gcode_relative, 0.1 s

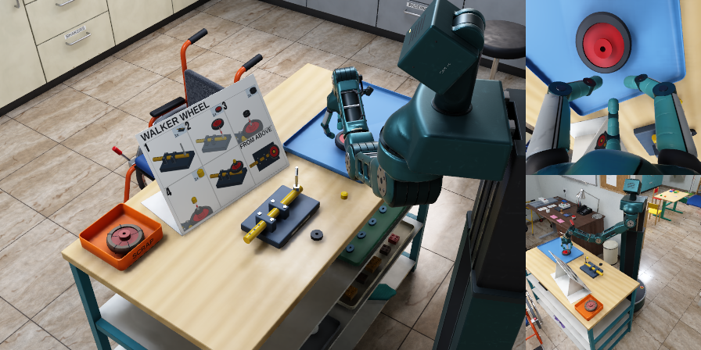R 253 -590 90, 0 -3 -100, -12 99 -3, 38, tips 0 -28 152, 24 14 152, -24 14 152. Base. Camera 162 941 1201, 16 -75 -64, -98 -20 -2

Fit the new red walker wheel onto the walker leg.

G91 G1 X-8.0 Y-10.5 Z-3.2 A0.3 B0.0 C-0.7 S38.5
